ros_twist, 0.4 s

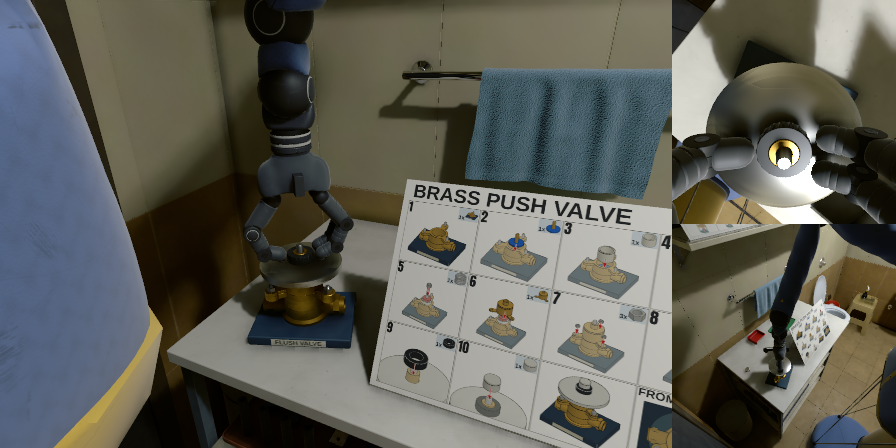R 627 22 931, -1 0 -100, 60 -80 0, 45, tips 0 -35 159, 15 33 160, -15 33 160. Camera 69 -281 1276, 84 36 -42, 37 -93 -4

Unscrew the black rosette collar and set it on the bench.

twist: {linear: {x: 0.003, y: 0.003, z: 0.000}, angular: {x: -0.01, y: 0.00, z: -1.89}}
gripper: {position: 0.045}
thumb: {thumb_x: 0.000, thumb_y: 0.000, thumb_z: 0.000}
index: {index_x: 0.000, index_y: 0.000, index_z: 0.000}
middle: {middle_x: 0.000, middle_y: 0.000, middle_z: 0.000}
